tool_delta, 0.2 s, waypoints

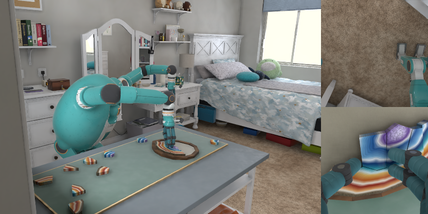R 52 530 1314, 3 99 -14, 32 -14 -94, 33, tips 0 -25 146, 12 24 146, -12 25 147. L 88 465 2005, 0 100 0, -25 0 -97, 126, tips 0 75 145, 12 -74 147, -12 -74 147. Base. Camera 575, 1 25 97, 100 -2 0

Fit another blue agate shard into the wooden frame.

R500501495500500501501t500500500i500501500m500500500 L500500500500500500500 B501500500
